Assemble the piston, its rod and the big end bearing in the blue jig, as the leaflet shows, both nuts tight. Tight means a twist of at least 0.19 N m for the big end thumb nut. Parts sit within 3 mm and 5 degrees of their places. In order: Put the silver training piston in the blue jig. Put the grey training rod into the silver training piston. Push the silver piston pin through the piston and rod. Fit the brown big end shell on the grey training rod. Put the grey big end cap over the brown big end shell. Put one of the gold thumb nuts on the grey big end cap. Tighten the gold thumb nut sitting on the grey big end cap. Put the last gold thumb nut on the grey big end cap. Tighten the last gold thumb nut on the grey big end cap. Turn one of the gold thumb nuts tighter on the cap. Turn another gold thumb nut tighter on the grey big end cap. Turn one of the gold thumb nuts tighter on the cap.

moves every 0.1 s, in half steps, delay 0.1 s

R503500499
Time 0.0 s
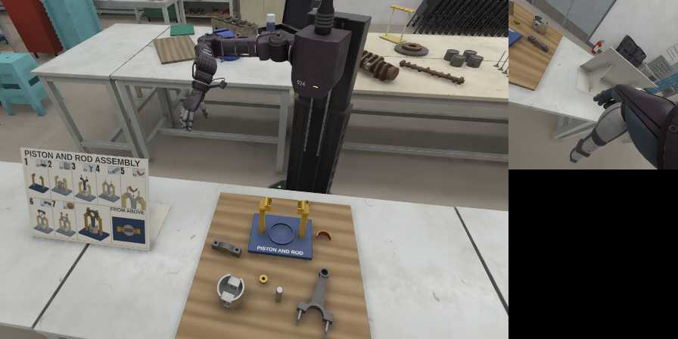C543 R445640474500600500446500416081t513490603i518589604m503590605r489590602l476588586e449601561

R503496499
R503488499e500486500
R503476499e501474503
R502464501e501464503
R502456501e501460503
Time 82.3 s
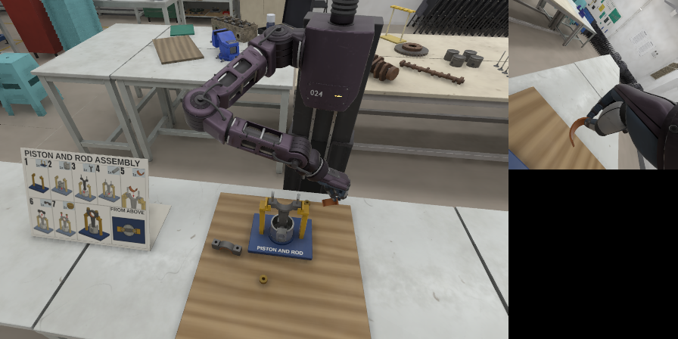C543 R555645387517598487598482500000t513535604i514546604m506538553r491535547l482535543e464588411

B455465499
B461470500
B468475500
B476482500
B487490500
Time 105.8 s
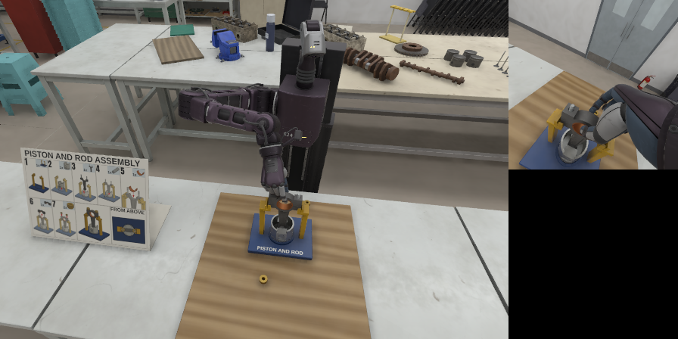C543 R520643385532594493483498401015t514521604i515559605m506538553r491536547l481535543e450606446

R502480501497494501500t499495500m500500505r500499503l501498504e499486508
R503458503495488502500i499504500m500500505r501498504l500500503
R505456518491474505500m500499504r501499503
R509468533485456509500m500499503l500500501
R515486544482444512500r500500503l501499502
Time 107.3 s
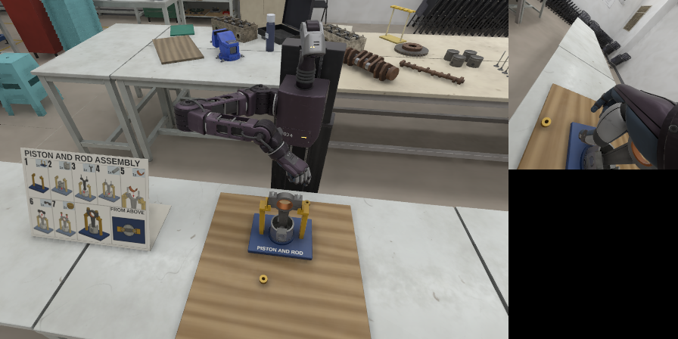C543 R534657411513599497588487453022t513515604i513564605m506536562r492533556l482533550e446618447

R541582527498438514500e545542452
R539578522499442513500
R534572517500446511500
R526560511499456508500
R519546506498466505500
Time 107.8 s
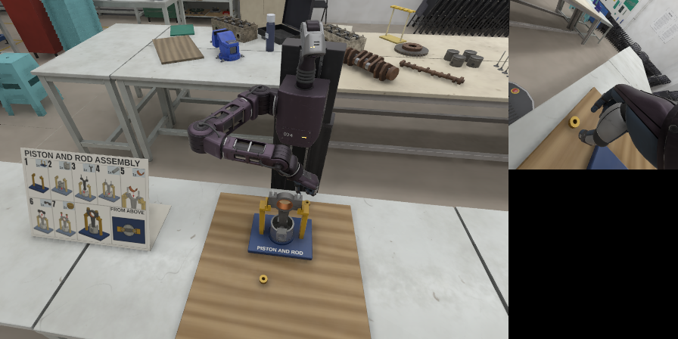C543 R544678418502600501600498506022t513515604i513564605m506536562r492533556l482533550e457631435

R509526504498480504500
R504508502
R502500501
hold
R502500501t500503500i500497500
R502510501
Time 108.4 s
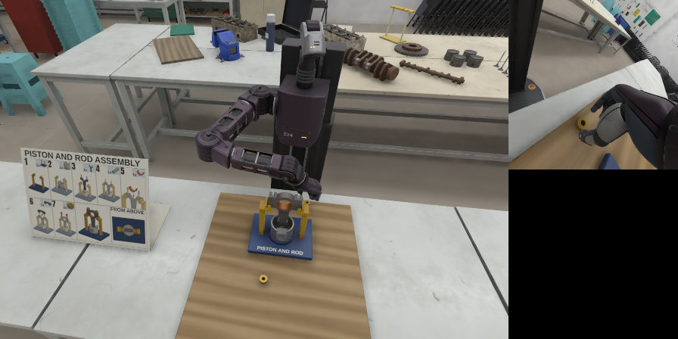C543 R546684419499600500597501523022t513515604i513564605m506536562r492533556l482533550e462635432

R501520503501502498500t500502500i500499500
R499524502t500503500i500498500
R500524500t500501500i500499500
R502516501t500503500i500497500
Rt500499500i500500501
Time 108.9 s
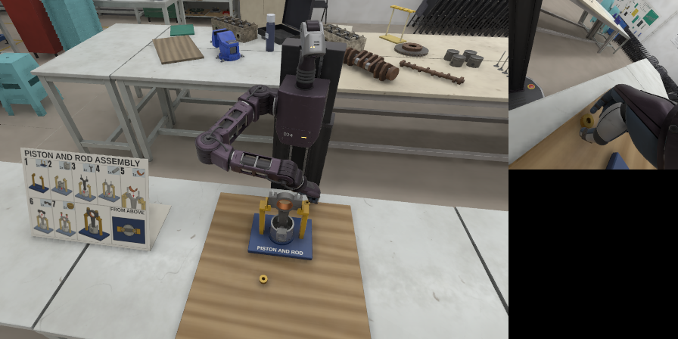C543 R546689419500600500598500522017t513519604i513560605m506536562r492533556l482533550e461639433

Ri500501500
R502500501t500502500i500497500
Rt500504500i500494500
Ri500495500
Rt500504500i500495500
Rt500504500i500498500
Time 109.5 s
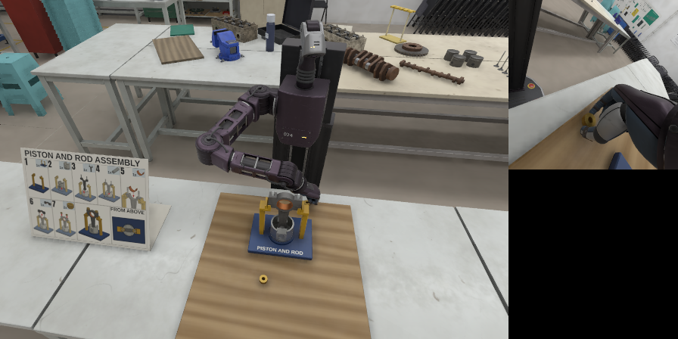C543 R546690419500600500598500522011t513522604i513556606m506536562r492533556l482533550e461639433

Rt500501500i501497499
Rt500506499i501492498m500500499r500501499l500500499
Rt501510497i502488496m500500497r500500497l500500498
Rt501512497l501500498
R502486501t501513497i502488497m500500497l501500498
R502472501i501489497m500500497r500500498l501500498e499474497
